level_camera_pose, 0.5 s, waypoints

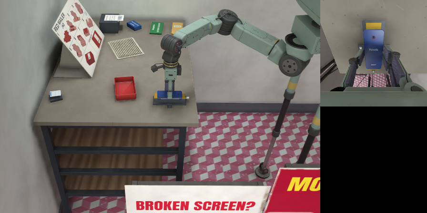R 58 977 1268, 0 100 0, 0 0 100, 48. Base. Camera 1034, 1 64 76, 100 -1 0
R515744567500600500500500600048 B500500500

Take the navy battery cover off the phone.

R514739567500600500500500600039
